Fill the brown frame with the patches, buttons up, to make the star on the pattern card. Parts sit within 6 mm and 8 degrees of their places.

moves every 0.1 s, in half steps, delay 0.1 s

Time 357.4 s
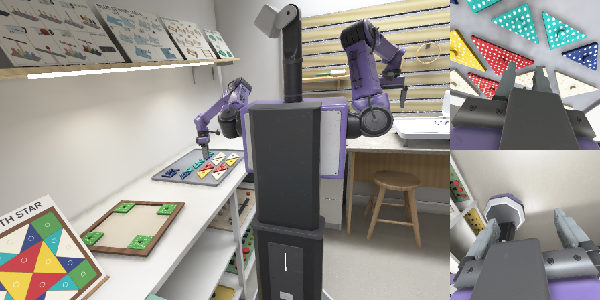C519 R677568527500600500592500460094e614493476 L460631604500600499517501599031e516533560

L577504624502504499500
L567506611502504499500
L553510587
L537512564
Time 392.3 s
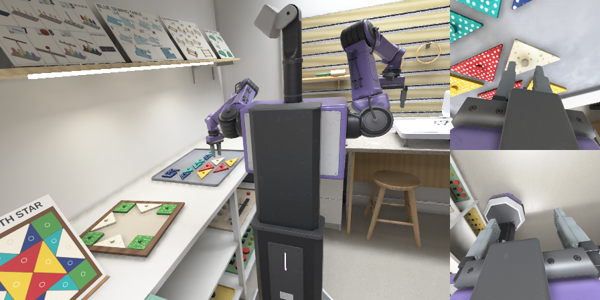C519 R677568527500600500592500460094e614493476 L473633608500600500583500555031e524535558

L502530499
L502540499
L500540500
L500530500
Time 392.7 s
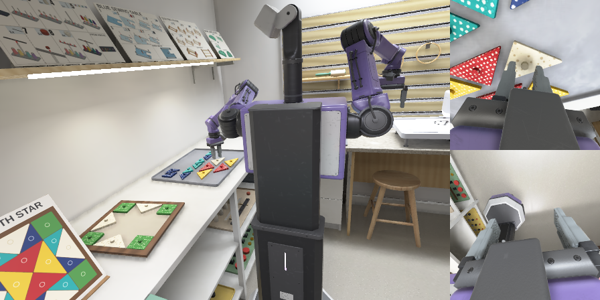C519 R677568527500600500592500460094e614493476 L473636608500600500583500555031e524536558

L500522500
hold
hold
hold
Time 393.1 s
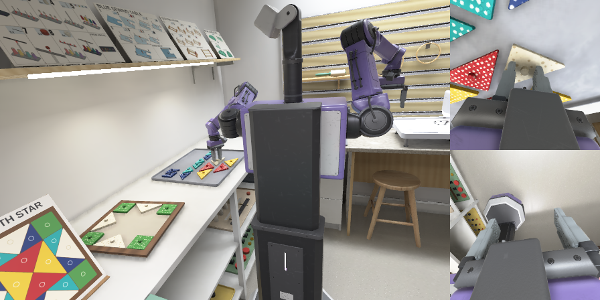C519 R677568527500600500592500460094e614493476 L473641608500600500583500555031e523538560

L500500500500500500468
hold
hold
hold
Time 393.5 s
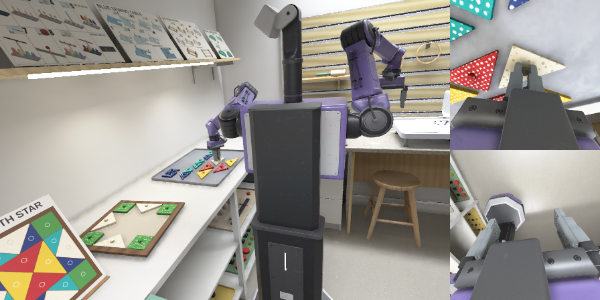C519 R677568527500600500592500460094e614493476 L473641608500600500583500555012e523539560

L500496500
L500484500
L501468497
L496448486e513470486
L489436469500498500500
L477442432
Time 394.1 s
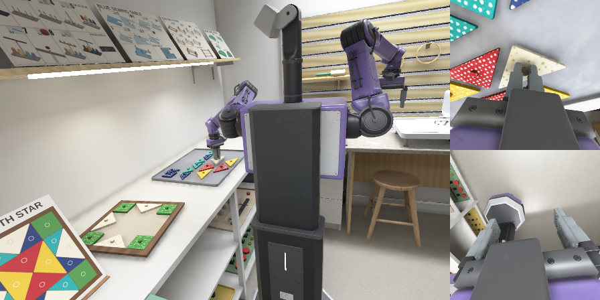C519 R677568528500600500592500460094e614493476 L473637608500600500583500555013e523536559

L462454399500496500500e511446471
L453474372e506450474
L448486359497494499500e499458478
L448496354e490462483
